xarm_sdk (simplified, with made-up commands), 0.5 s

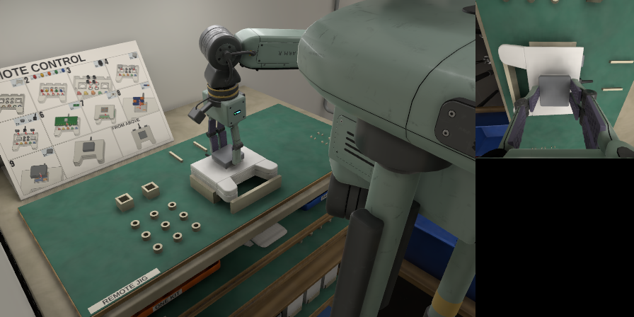R 569 57 100, 8 -8 -99, 99 15 7, 52. Base. Camera -83 432 551, 72 -44 -53, -53 -85 -1
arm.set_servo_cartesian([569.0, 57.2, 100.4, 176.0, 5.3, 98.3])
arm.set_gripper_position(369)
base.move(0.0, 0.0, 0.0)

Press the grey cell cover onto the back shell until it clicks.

arm.set_servo_cartesian([570.7, 52.6, 97.3, 179.8, 2.2, 98.5])
arm.set_gripper_position(307)
